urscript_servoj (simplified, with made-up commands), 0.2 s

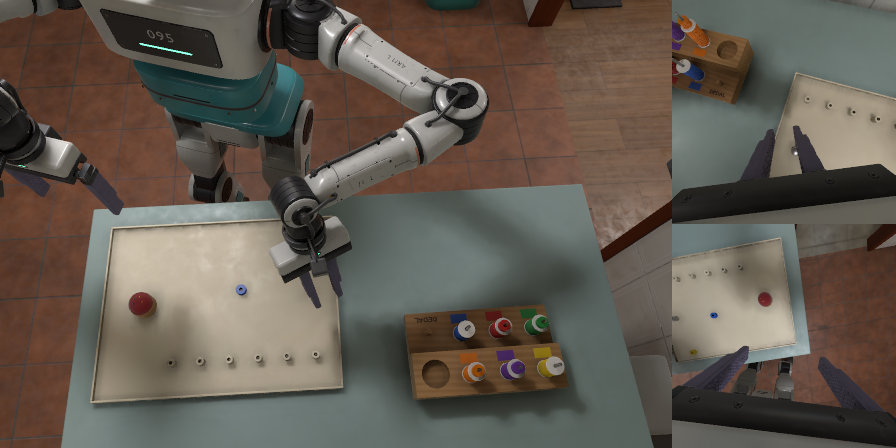R joints 110 22 -84 91 -71 103 -108, 435 -68 244, 0 0 -100, 0 -100 0, 128. L joints 99 69 -99 118 73 -89 -88, 458 374 94, 25 24 -94, 68 -73 0, 34. Torso joints 393. Base. Camera 691 455 1030, -37 -10 -92, -25 97 0
right: servoj([1.9212, 0.3832, -1.4699, 1.5831, -1.2361, 1.7906, -1.8872])
right: rq_move(0)
left: servoj([1.7311, 1.2040, -1.7254, 2.0522, 1.2656, -1.5522, -1.5397])
left: rq_move(186)
set_torso([0.393])
set_base([0.000, 0.000, 0.0000])

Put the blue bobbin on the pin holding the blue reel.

right: servoj([1.9218, 0.3840, -1.4691, 1.5832, -1.2351, 1.7914, -1.8871])
left: servoj([1.7275, 1.0684, -1.7488, 2.0647, 1.2762, -1.5541, -1.4045])
set_torso([0.392])
